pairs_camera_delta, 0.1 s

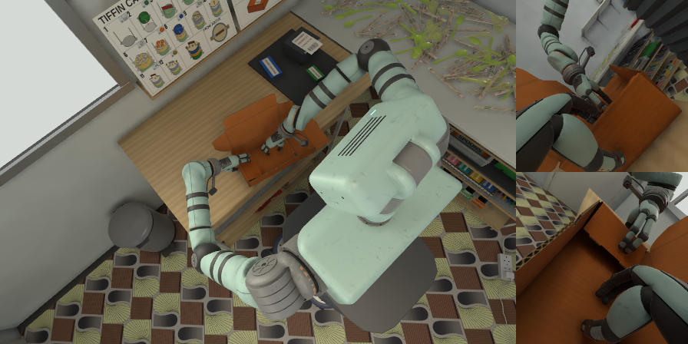R 64 -86 1086, 8 35 93, -96 29 -2, 34, tips 13 19 104, 18 65 106, 3 65 105. L -65 -26 1045, 38 9 92, -79 56 27, 49, tips 13 -14 105, 17 -75 106, 3 -75 105. Base. Camera 1764, -9 -35 -93

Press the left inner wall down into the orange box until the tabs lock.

R: position x=+2 y=+3 z=+11 rotation rx=+0.0 ry=+0.4 rz=+0.1 grip=-18 thumb thumb_x=+1 thumb_y=+7 thumb_z=-1 index index_x=+0 index_y=+0 index_z=+0 middle middle_x=+0 middle_y=-1 middle_z=+1 | L: position x=-2 y=+2 z=+5 rotation rx=-0.8 ry=-6.0 rz=+1.8 grip=-8 thumb thumb_x=+0 thumb_y=-3 thumb_z=+0 index index_x=+0 index_y=+6 index_z=+0 middle middle_x=+0 middle_y=+4 middle_z=+0 | base forward=+0 left=+0 turn_left=+0.0
